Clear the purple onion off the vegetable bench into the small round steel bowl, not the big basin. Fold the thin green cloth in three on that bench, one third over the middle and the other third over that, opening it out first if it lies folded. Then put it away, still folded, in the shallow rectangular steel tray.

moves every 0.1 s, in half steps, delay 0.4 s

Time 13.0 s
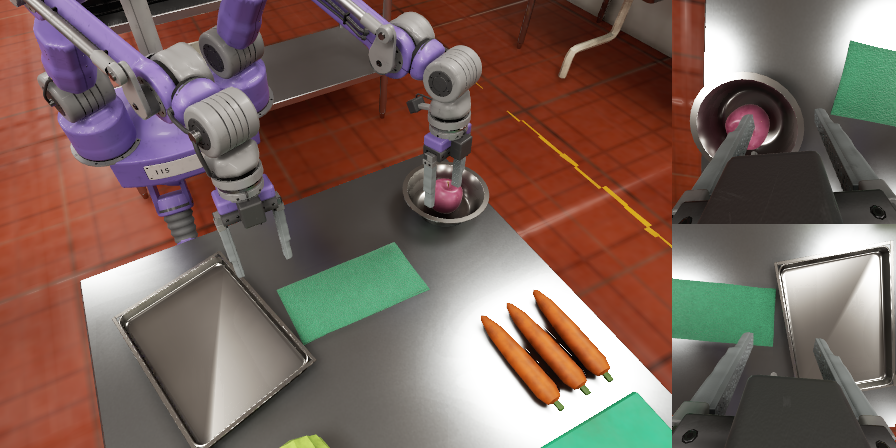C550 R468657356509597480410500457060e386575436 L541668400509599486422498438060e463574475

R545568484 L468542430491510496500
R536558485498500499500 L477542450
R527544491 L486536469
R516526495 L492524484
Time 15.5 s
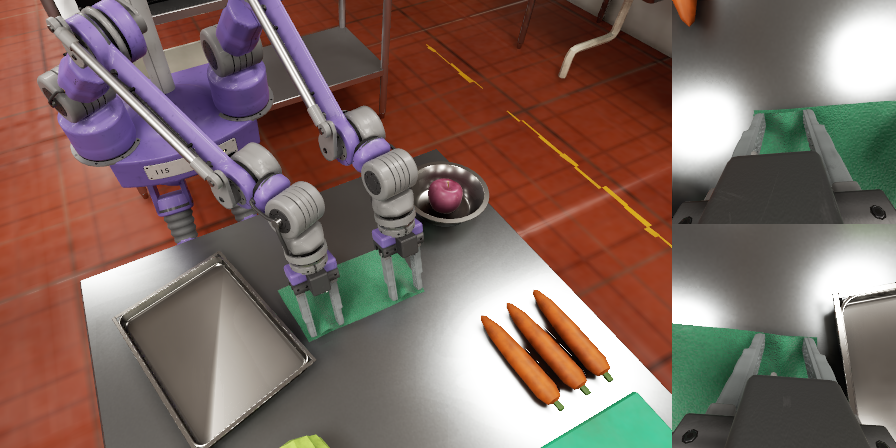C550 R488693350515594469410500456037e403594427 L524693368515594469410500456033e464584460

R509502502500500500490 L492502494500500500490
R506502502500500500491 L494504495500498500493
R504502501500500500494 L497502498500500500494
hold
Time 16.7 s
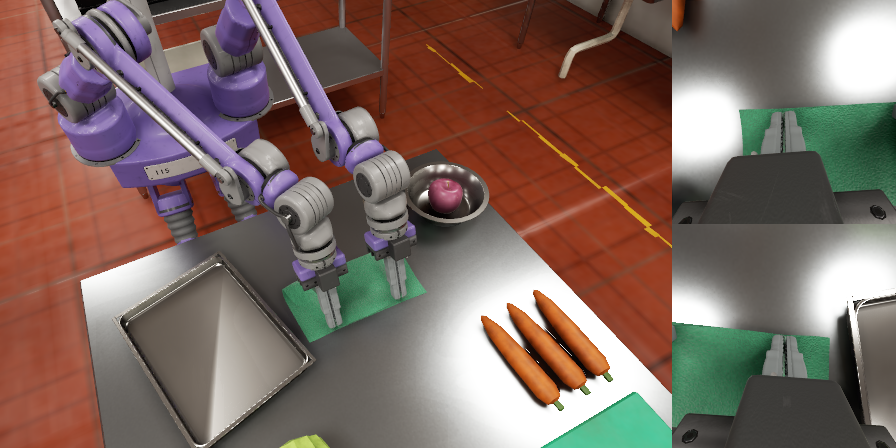C550 R492691352515594470410500456002e405595427 L522691366515594469410500456002e463584460

hold
hold
R491486508 L498486513500498500500
R484470521 L492468527
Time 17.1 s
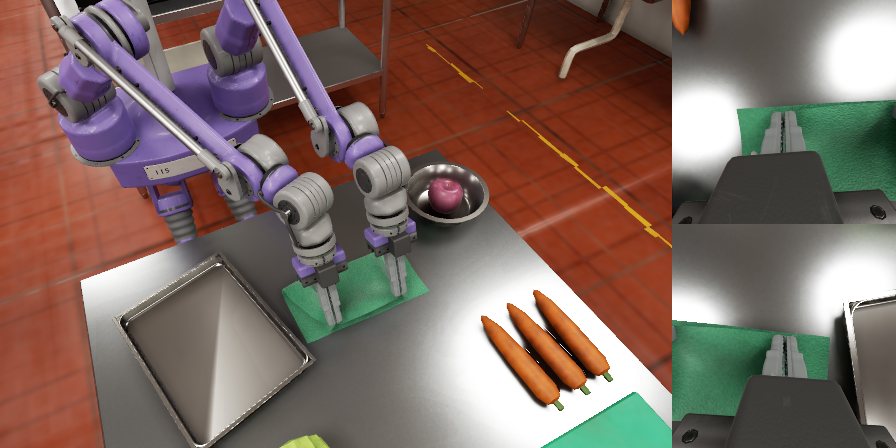C550 R492690352515594470410500456002e404594428 L521690366515594469410500456002e462583461

R477446537499498502500 L483446542
R470428553 L475428556501498498500
R464412563500498500500 L468412571501496498500
R460402570500496500500 L464402578500496500500
R459398574 L461400581500496500500
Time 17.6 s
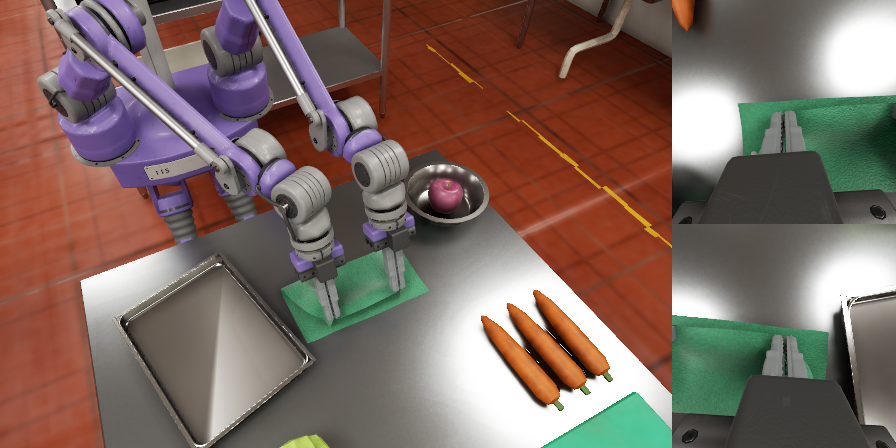C550 R490687354515594470410500456002e402591429 L520687369515594469410500456002e461580463

R458402576499496502500 L462402584500496500500
R457406580 L459406587500496500500
R455410586502496501500 L457410590501496498500
R451416591 L455416596501496498500
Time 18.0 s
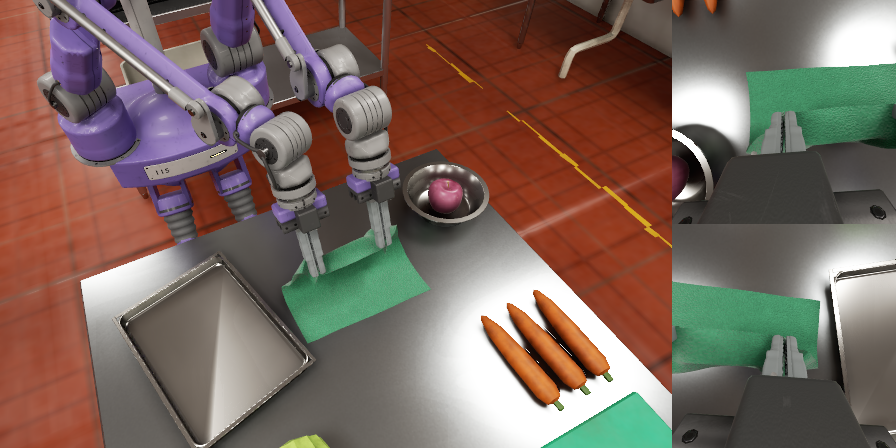C550 R484669367517594470411501454002e391576439 L513669382515594469411500454002e450568479

R450424593499498502500 L452424599
R447430596499498502500 L450430603500496500500
R446434597 L450434605
R450438593500498500500 L452440599
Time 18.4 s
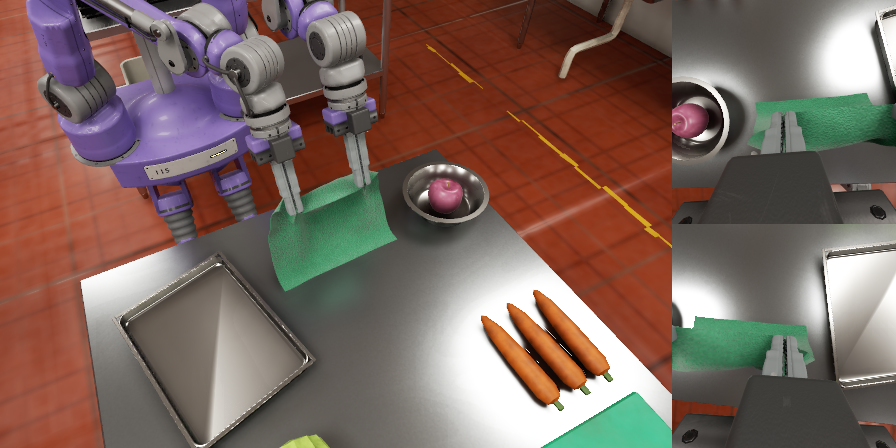C550 R474646388517594471413501451002e371563454 L503646403517594470413500451002e432559506

R454446583500496500500 L457446590503498500500
R464460563 L467460570
R475478543 L477478550500498500500
R486506522 L489506527500498500500
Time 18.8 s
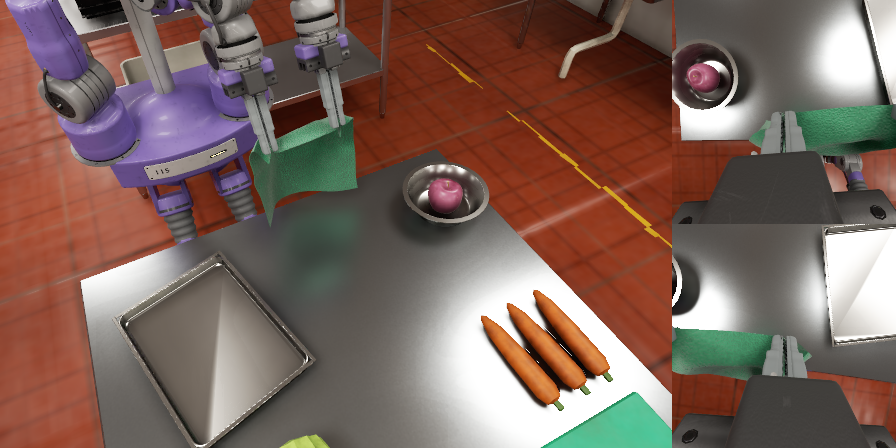C550 R464633406517594470413500450002e357560461 L493633423517594470413499450002e418561523

R496532505 L500534510
R506558489 L510560490
R513578472 L518578476
R527582451 L531582456
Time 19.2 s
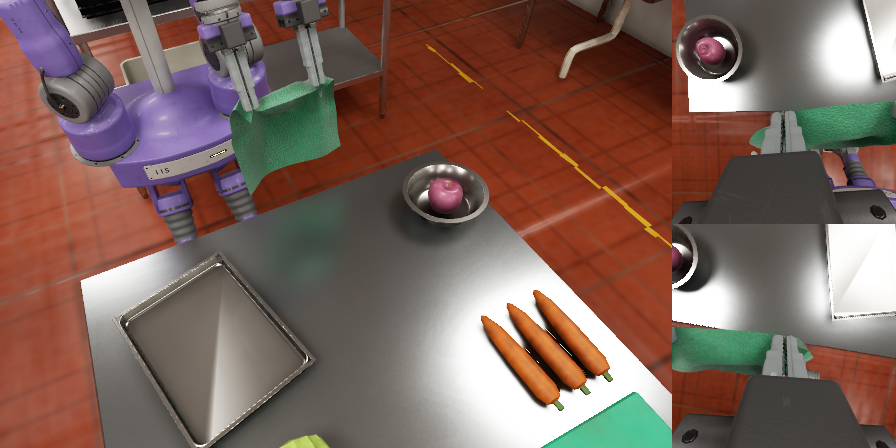C550 R457624421518594471414501449002e345560464 L485624438517594470414499449002e406567534

R538580433 L540580437
R541578426 L546578427
R542578424 L547578428
R542578424 L546576429
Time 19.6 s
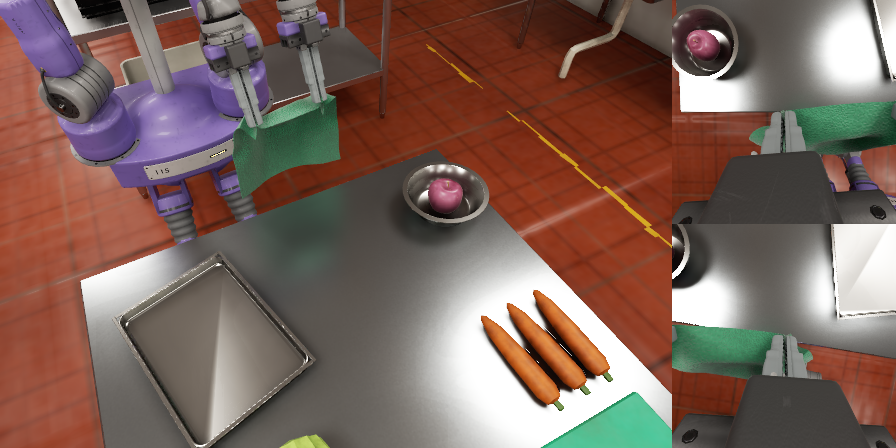C550 R458636419518594471414501449002e348560464 L487636436517594470414499449002e408566533

R542576424 L546576427
R542576421 L546578427
R544578423 L547578428
R542578424 L547576428
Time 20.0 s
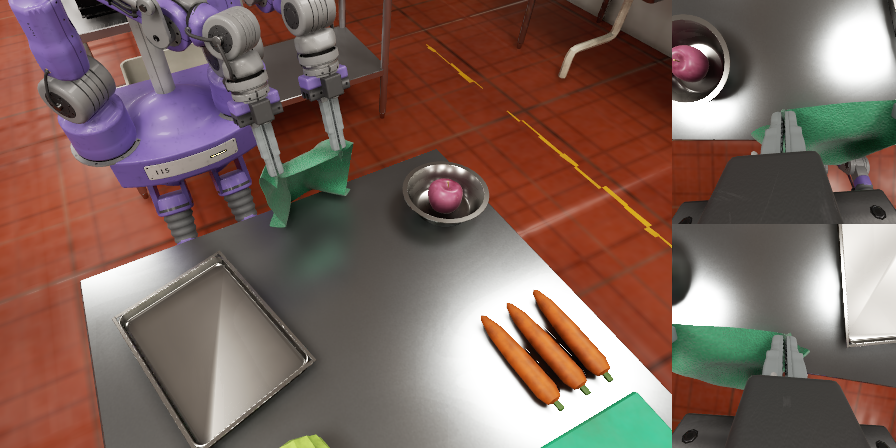C550 R467653405518594471414501449002e364561458 L496653422517594470414499449002e423560516

R540574427 L546574429
R535566434 L540566437
R531554443 L536554447
R525542451 L529542455
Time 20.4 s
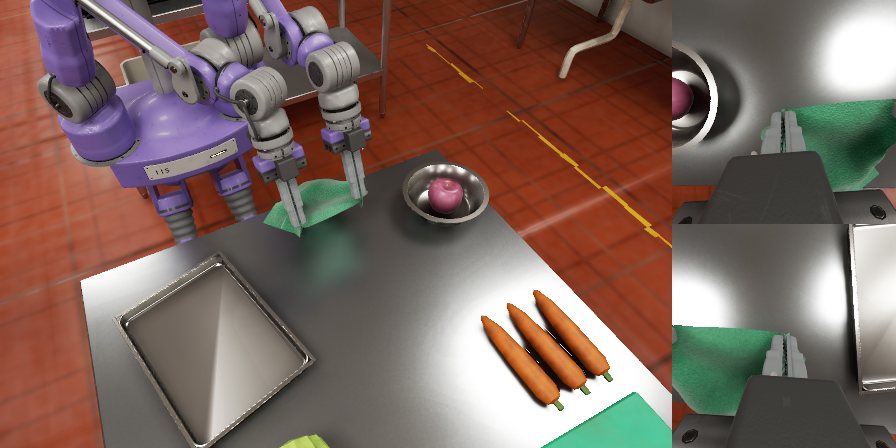C550 R477670389518594471414501449002e382568448 L505670406517594470414499449002e440561495

R523534457 L526532462
R521528459 L525528464
R520526460 L525528464
R518524463 L523526467
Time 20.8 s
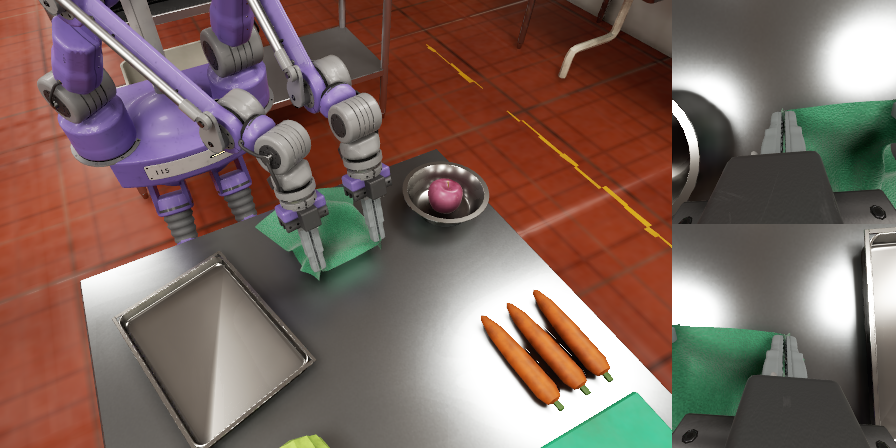C550 R485684375518594471414501449002e395579439 L514684392517594470414499449002e453569477

R514520468499500502510 L521520473501500498510
R503512480 L517510488
R492504487500500500523 L514502501500500500523
R489502492 L511502506
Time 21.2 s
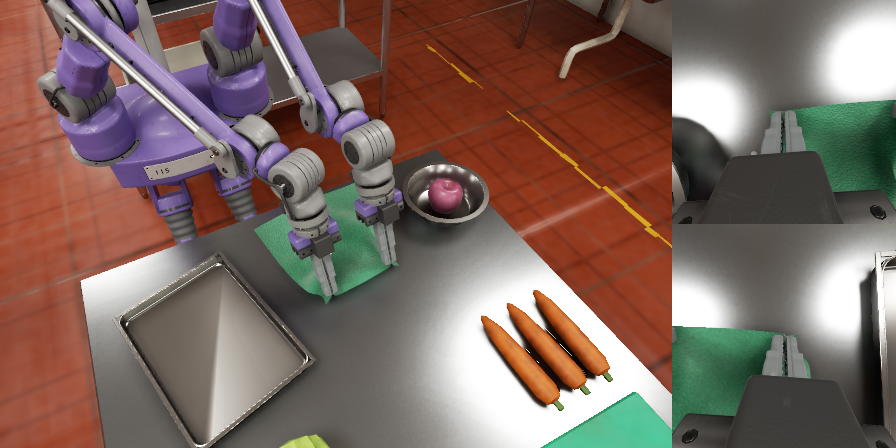C550 R490691366518594471414501449002e401587433 L519691383517594470414499449002e459576469

R489502492500500500514 L511502506500500500513
R489502492 L511502506
R490502493500500500512 L511502506500498500512
R490502493 L511502506
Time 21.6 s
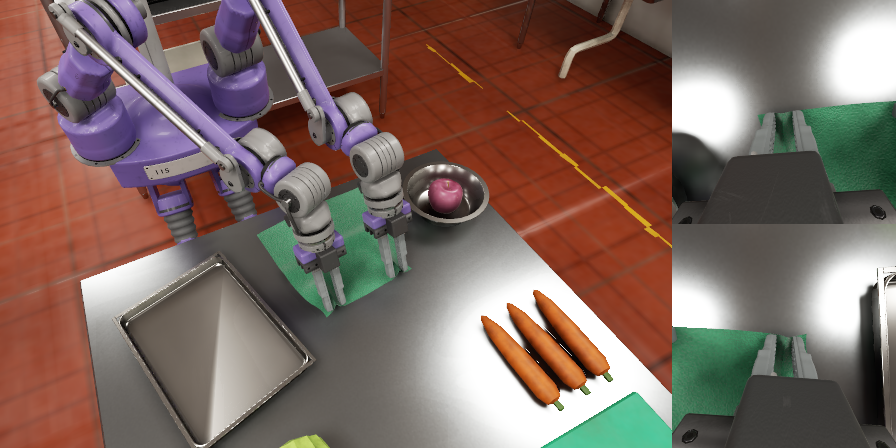C550 R491693362518594471414500449024e403590431 L522693380517594471414500449025e461579466

R490502493 L512502504
hold
R498502496
hold
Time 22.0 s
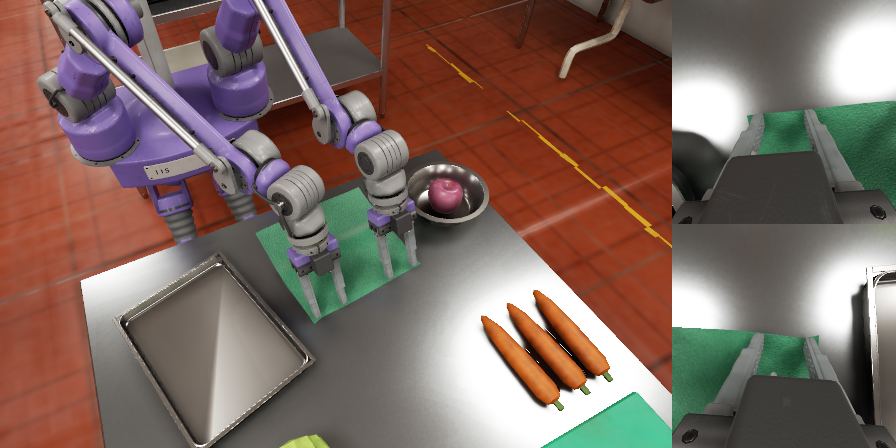C550 R489693360518594471414500449049e402590430 L524693382517594471414500448049e462579466

hold
R495484504500488503500 L498484506503512500500
R490468510500474507497 L495468514507528498497
R485466519503450512500 L489466522512550497500
R483476525504428518500 L485476526516572495500
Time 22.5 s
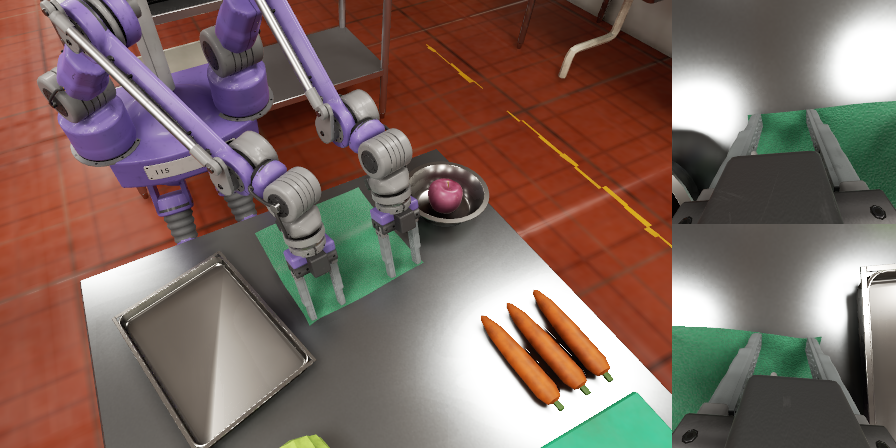C550 R488693360518594471414501449049e402589430 L525693382517594471414500448049e462579466

R480486530506410522500 L481486531522590494500
R479490534506398525500 L479490537525602494500
R473492535506394525500 L480492540525606494500
R472492534506398525500 L483494540525602494500
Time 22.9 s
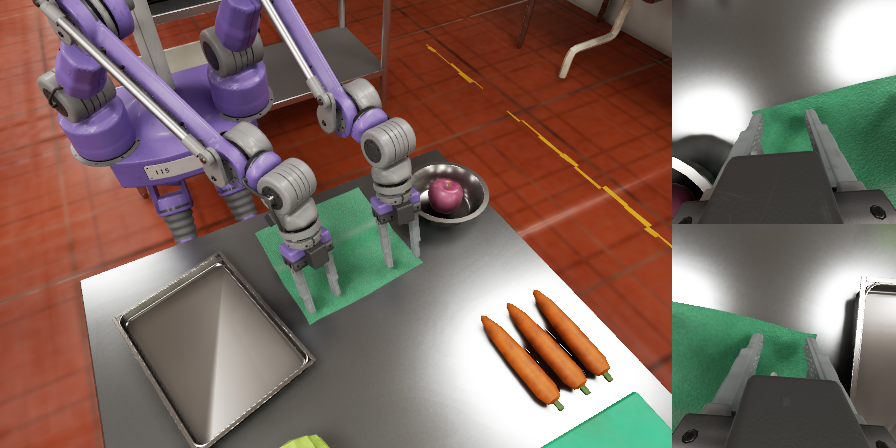C550 R486688362518595476427497432046e399586431 L524688385513595472405503468046e461576469

R478496526506414522497 L487496530521584496497
R485500519505434516500 L491500521517566498500
R489506512503452512500 L495506516512548497500
R492510507501466508500 L497510510508534496500
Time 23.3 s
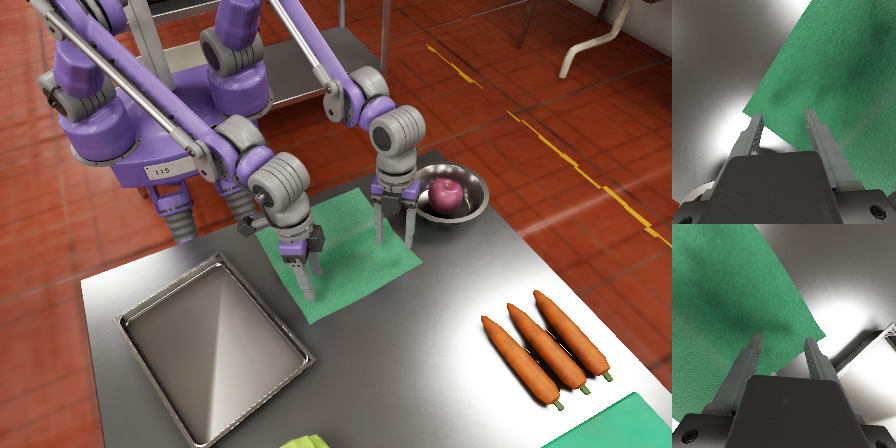C550 R480685370511599494502493400046e397585431 L519685394500599487413507549046e461575471

R496508505500482503500 L498508506504518498500
hold
hold
hold
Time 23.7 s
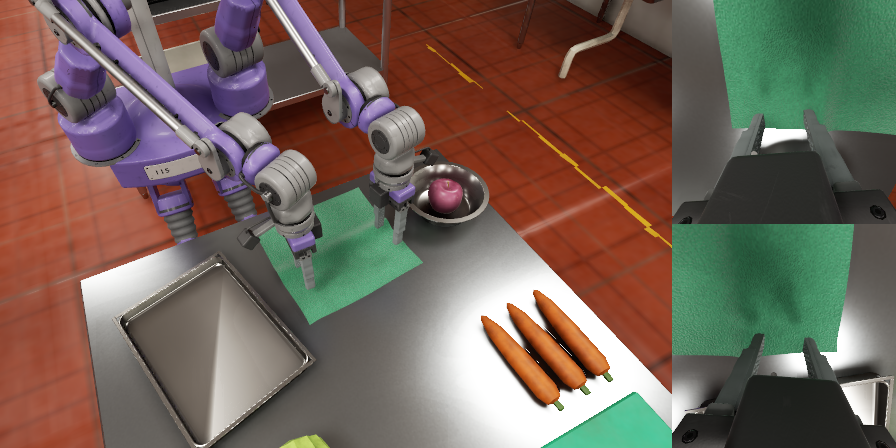C550 R477686374501600500547499412043e399587431 L518686398500600499444501583043e461576469

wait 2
R499512502 L500512500
R498524503 L499524502500502500500
R498530503 L499528502
R498528503500502500500 L499528502
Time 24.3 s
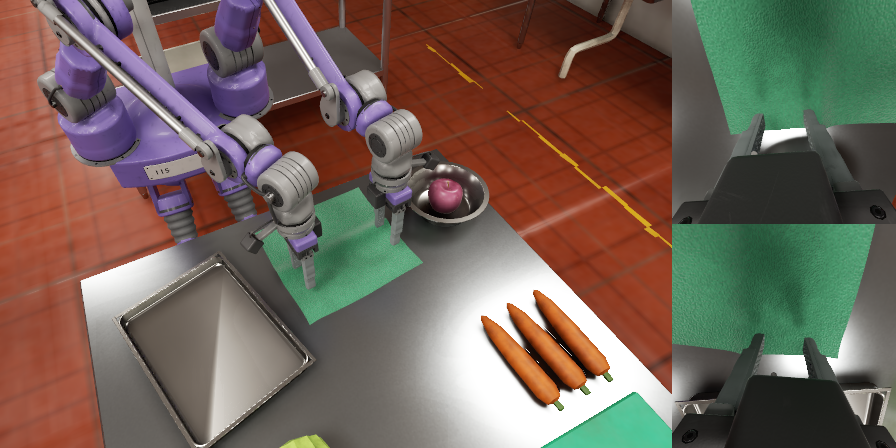C550 R477686374500600500551500414043e399586431 L518687399500600500448500586043e461576469

R499524502 L499526502
R500520500 L500520500
R500512500 L500512500
R502508501500500500490 L500508500500500500490
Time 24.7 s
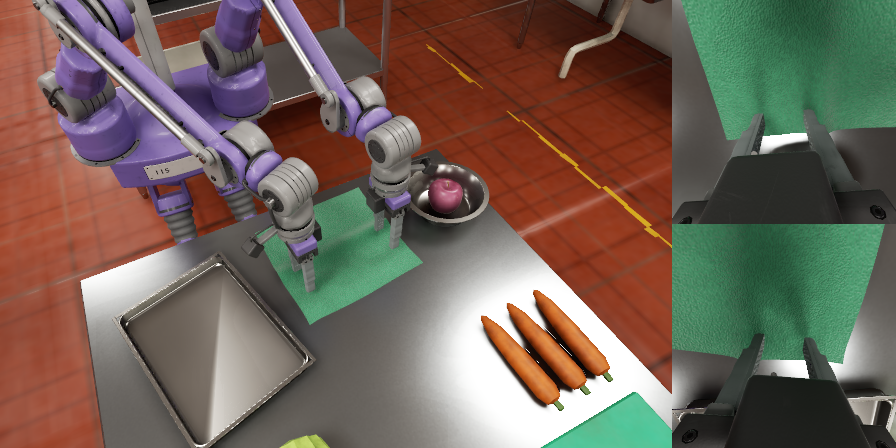C550 R476692375500600500551500414043e400588430 L517691399500600500449500586043e462578467

R504508501500500500490 L503508500500500500490
R506508502500500500490 L504508501500500500490
R508506503500500500490 L506508502500500500490
R508506503500500500490 L509508502500500500490
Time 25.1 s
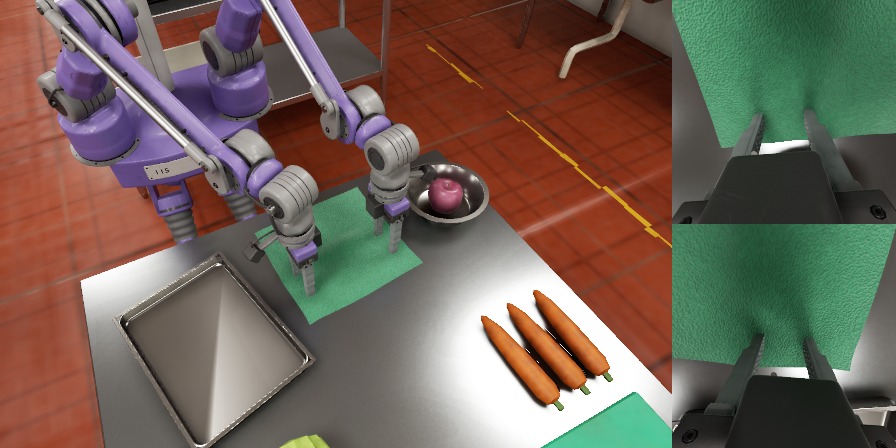C550 R476694375500600500551500414043e401589430 L517694399500600500449500586043e463579467

R507508500500500500490 L509508502500500500490
R507508500500500500490 L509508502500500500490
R507506500500500500490 L508508503500500500490
R507508500500500500493 L509508504500500500493
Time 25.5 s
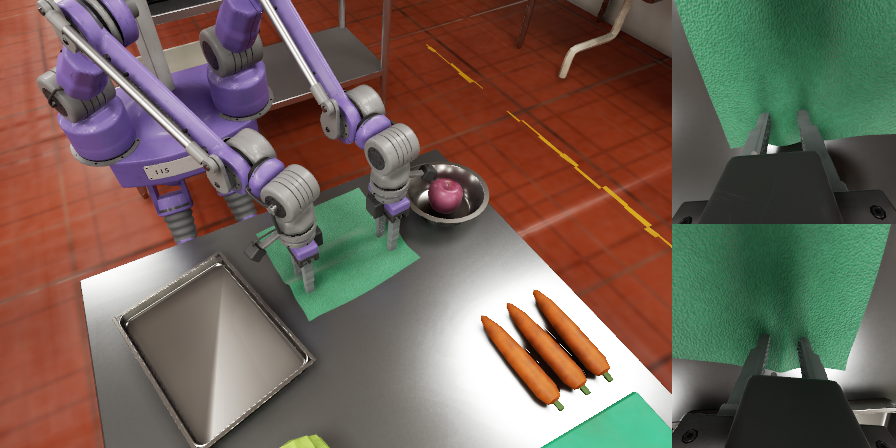C550 R477694376500600500551500414031e401589430 L517694400500600500449500586030e463579467

R507508500500500500494 L510508503500500500495
R504506501 L510508503
hold
L506506502
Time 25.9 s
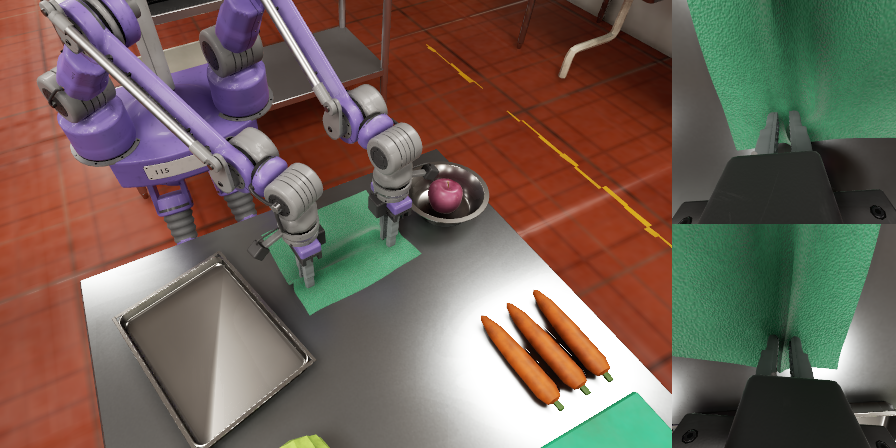C550 R478694376500600500551500414011e402589430 L518694400500600500449500586011e463579467

hold
R500502497 L504504501
R500492497 L504492501
R500480497 L504480501
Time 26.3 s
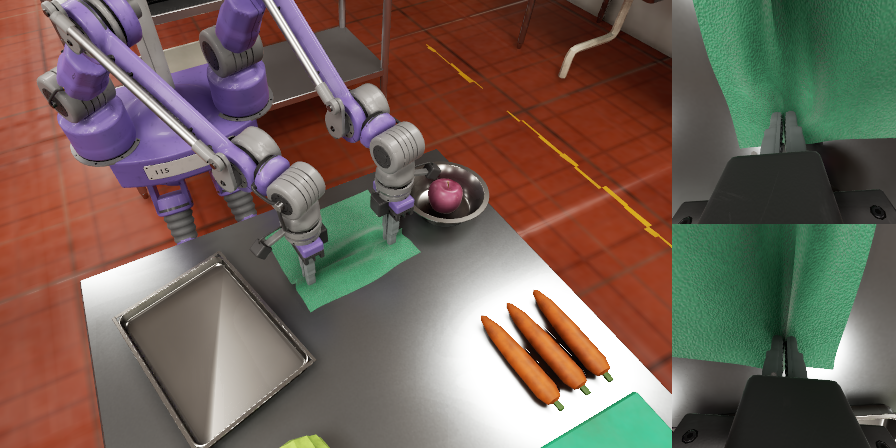C550 R479694377500600500551500414002e402590430 L519694401500600500449500586003e464579467

R500482497 L503484502
hold
hold
hold
R502482491497500498500 L508482493497500498500
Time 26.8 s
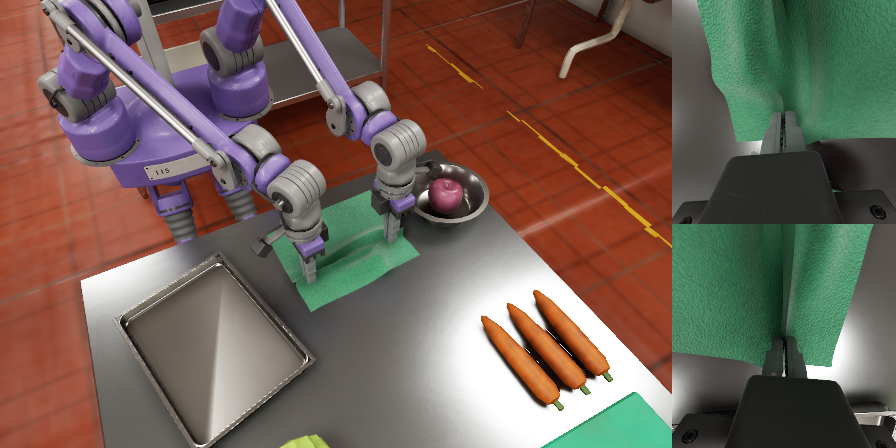C550 R479692377500600500551500414002e401589431 L520692401500600500449500586003e463578468

R506462482492500497500 L512462484494500495500
R514438468489500494500 L519438472490500493500
R523420453483500492500 L527420458486500489500
R533412437477500487500 L538412441476500485500
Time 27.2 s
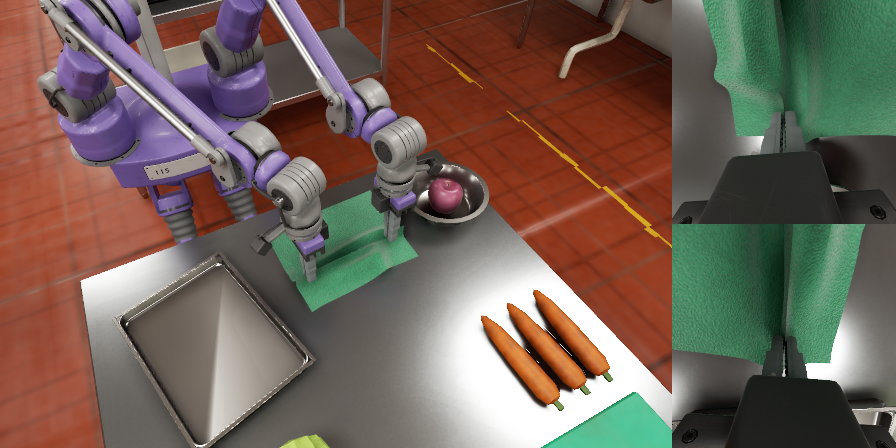C550 R479691377500600500551500414002e401589431 L520691401500600500449500586003e463578468

R540412427470502483500 L543414430470500483500
R539420429470502483500 L541420433470500483500
R533428440474500485500 L536428442475500483500
R521434459480500490500 L526434462482500487500
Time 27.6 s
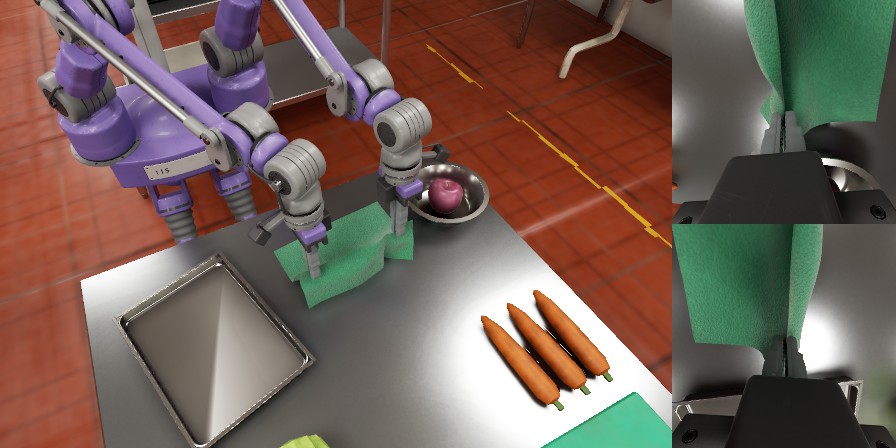C550 R484677369506599490551488415002e399585433 L524677392506599490450511586003e460574472

R510440477489500494500 L515440481490500493500
R502450491492500497500 L505448494494500495500
R496462499492500497500 L499462504494500495500
R487488518491500496500 L490490523492500494500
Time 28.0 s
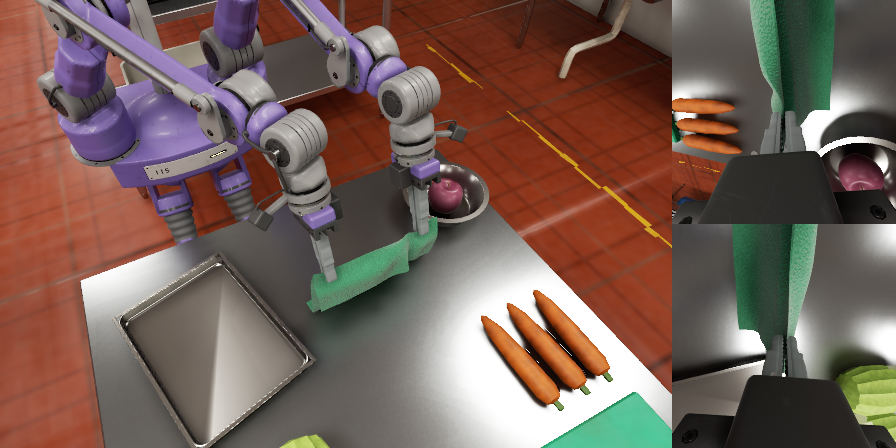C550 R492660356517594472548467419002e398584433 L532660379516594471452533581003e458572474

R475516536489500494500 L481516538488500493500
R466536555486502492500 L470536555486500492500
R460546563483502492500 L463546565486500489500
R459554564482500491500 L462554569486500489500
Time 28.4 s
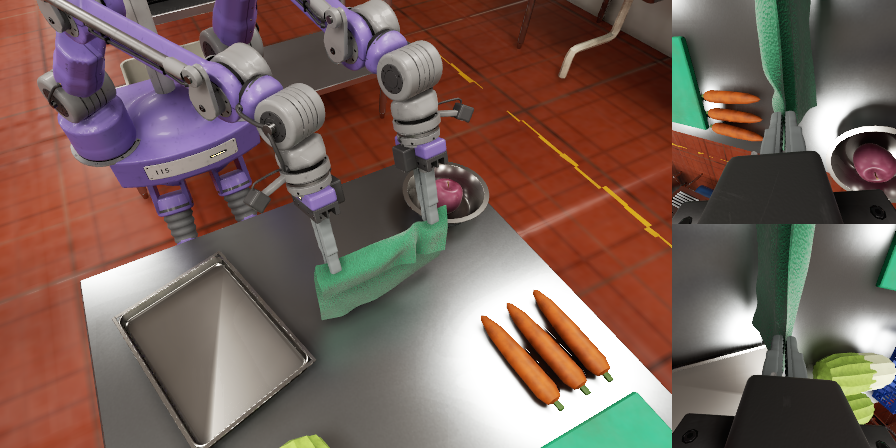C550 R492651354520592467547461421002e394580436 L533651378519592466454539580003e454569478

R459562564483500490500 L464562568484498491500
R460568563484500491500 L463568565483498490500
R461572561483500492500 L463572565483500490500
R463572562483500492500 L465574566484500491500
